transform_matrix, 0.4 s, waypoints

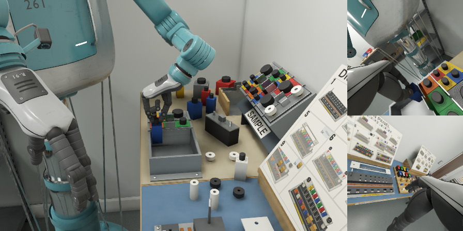R 508 -253 272, 0 0 -100, 100 0 0, 96, tips 15 -12 123, 21 106 124, 4 106 125. L 289 154 111, -5 -1 -100, 68 74 -4, 2, tips 15 -34 124, 16 -58 126, 7 -44 63. Base. Camera 814 -390 512, -57 68 -46, 77 64 -1
right matrix: 0.000 1.000 0.000 0.508 1.000 0.000 0.000 -0.253 0.000 0.000 -1.000 0.272; gripper: 0.096; thumb: 0.015 -0.012 0.123; index: 0.021 0.106 0.124; middle: 0.004 0.106 0.125
left matrix: -0.736 0.676 -0.045 0.289 0.677 0.736 -0.012 0.154 0.025 -0.040 -0.999 0.111; gripper: 0.002; thumb: 0.015 -0.034 0.124; index: 0.016 -0.058 0.126; middle: 0.007 -0.044 0.063
base: 0.000 0.000 0.000

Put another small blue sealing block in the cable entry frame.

right matrix: 0.000 1.000 0.000 0.507 1.000 0.000 0.000 -0.253 0.000 0.000 -1.000 0.272
left matrix: -0.735 0.675 -0.064 0.280 0.677 0.735 -0.015 0.159 0.037 -0.054 -0.998 0.083; gripper: 0.000; thumb: 0.017 -0.048 0.119; index: 0.019 -0.043 0.120
